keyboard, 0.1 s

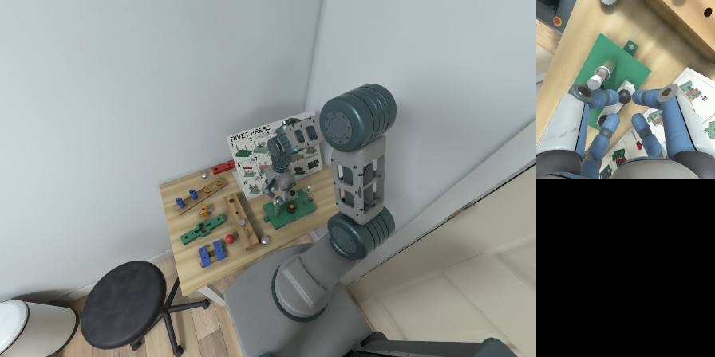R 43 689 465, 0 100 0, -29 0 96, 34, tips 0 -26 157, 26 0 157, 0 27 158, -26 0 157. Base. Head -28 52. Camera 793, 0 79 62, 100 0 0

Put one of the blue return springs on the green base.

> a9 r21 w3
